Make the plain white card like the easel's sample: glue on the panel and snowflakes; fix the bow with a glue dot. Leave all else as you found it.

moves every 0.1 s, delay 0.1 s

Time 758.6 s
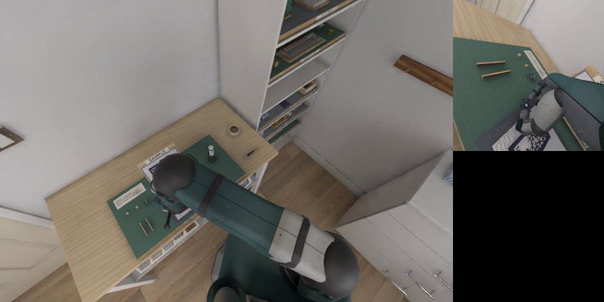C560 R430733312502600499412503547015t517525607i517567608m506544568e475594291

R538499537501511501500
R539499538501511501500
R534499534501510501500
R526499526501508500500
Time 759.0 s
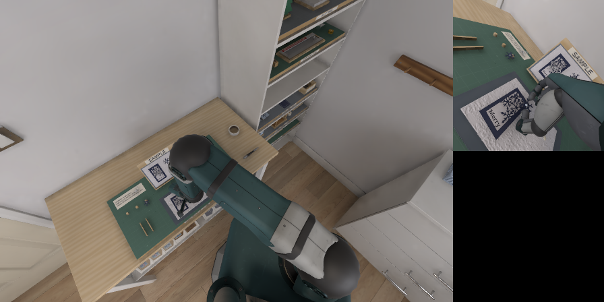C560 R446732327500600499421501561015t517525607i517567608m506544568e482593302

R518500517500505500500t500503499i501496499
R509500509t500502499i501497499
R504500504
R502500502500500500500
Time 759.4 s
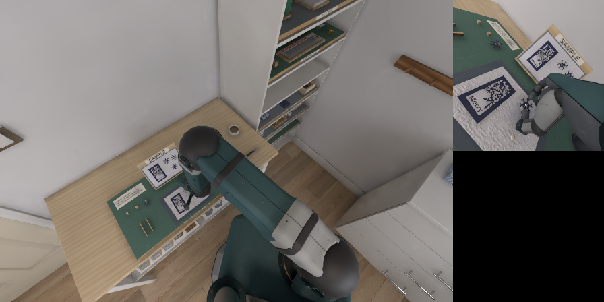C560 R452732333500600500425500566015t517526607i518567608m506544568e486593307

hold
hold
hold
R498505502
R497511503
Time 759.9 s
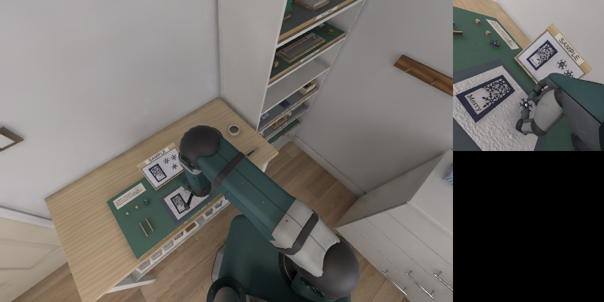C560 R452732333500600500425500566015t517526607i518567608m506544568e487593308

R498512502500500500500
R499509501t500501499
R500504500t500501500i500499500
R500502500t500499500i500501500
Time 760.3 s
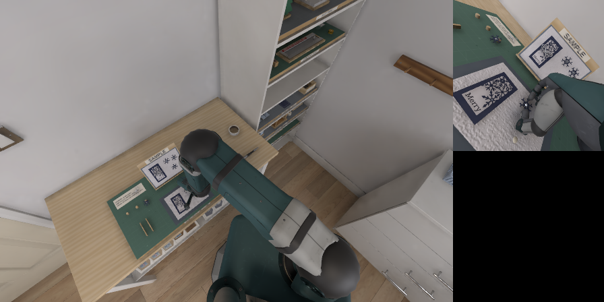C560 R451737334500600500425500566015t517526607i518567608m506544568e486597308

Rt500496501i500503500
Rt499494500i499506500
Rt499496500i499507500m500500503
Rt499497499i498507500m500499505
